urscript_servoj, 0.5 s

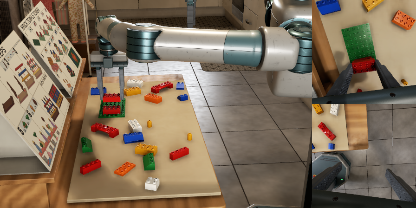R joints -7 121 8 121 117 -75 32, 427 -458 230, 0 0 -100, 0 -100 0, 128. L joints 94 11 -97 74 -84 85 -20, 681 3 82, -1 0 -100, -99 -12 1, 62. Torso joints 631. Base. Camera 289 1445 711, 14 -90 -41, -99 -15 -2
servoj([-0.1173, 2.1076, 0.1450, 2.1189, 2.0386, -1.3081, 0.5585]) # right
rq_move(0) # right
servoj([1.6390, 0.1869, -1.6988, 1.2929, -1.4723, 1.4816, -0.3561]) # left
rq_move(131) # left
set_torso([0.631])
set_base([0.000, 0.000, 0.0000])

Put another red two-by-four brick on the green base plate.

servoj([-0.1182, 2.1095, 0.1472, 2.1207, 2.0405, -1.3072, 0.5610]) # right
servoj([1.5844, -0.0436, -1.7047, 0.9927, -1.4875, 1.4651, -0.3492]) # left
rq_move(161) # left
set_base([0.000, 0.000, 0.0002])
